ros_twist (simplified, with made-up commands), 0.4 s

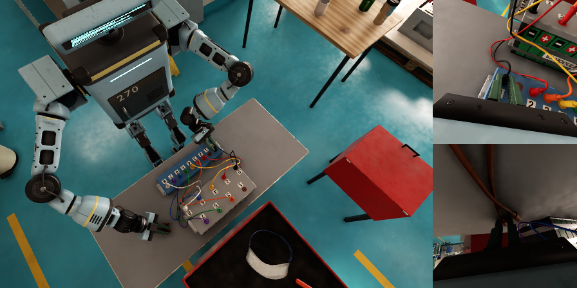R 566 -270 16, 55 44 -71, -63 77 -1, 12. L 400 149 71, 73 14 -67, 18 -98 0, 14. Base. Camera 734 -132 1149, -29 26 -92, 63 77 2

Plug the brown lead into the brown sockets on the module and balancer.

right_twist: {linear: {x: -0.001, y: -0.001, z: 0.001}, angular: {x: 0.00, y: -0.01, z: 0.00}}
right_gripper: {position: 0.000}
left_twist: {linear: {x: -0.001, y: 0.000, z: 0.002}, angular: {x: 0.00, y: 0.00, z: 0.00}}
left_gripper: {position: 0.026}
cmd_vel: {linear: {x: 0.000, y: 0.000}, angular: {z: 0.000}}
